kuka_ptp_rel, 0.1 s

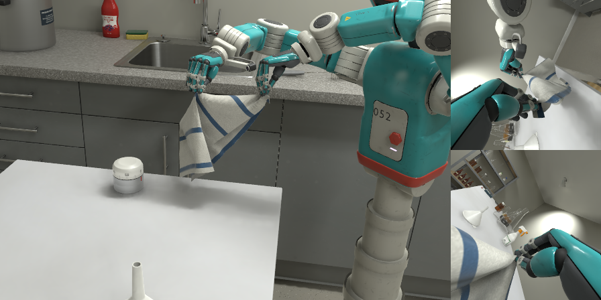R joints 114 63 -101 95 -101 23 -159, 473 -182 1134, 56 25 -79, 72 32 61, 0, tips 8 26 81, 14 30 82, 3 29 82, -8 28 80, -18 30 72. L joints 144 2 -115 95 85 -42 55, 370 -103 1136, 39 5 -92, -66 71 -24, 0, tips 12 -27 83, 15 -34 83, 5 -31 84, -8 -28 80, -18 -30 72. Torso joints 381. Camera 996 592 1452, -55 -71 -43, -80 60 4

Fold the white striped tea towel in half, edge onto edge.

; hold
